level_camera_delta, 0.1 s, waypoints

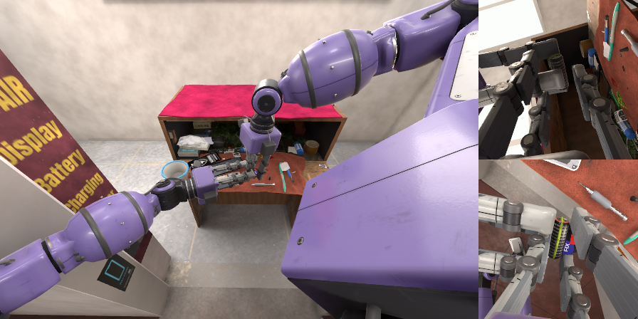R 45 395 387, -9 100 0, 92 8 39, 17. L 17 407 375, 92 7 39, -8 100 1, 34. Camera 1319, 0 67 74, 100 0 0

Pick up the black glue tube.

R500500500500501500493 L512502506499499500500
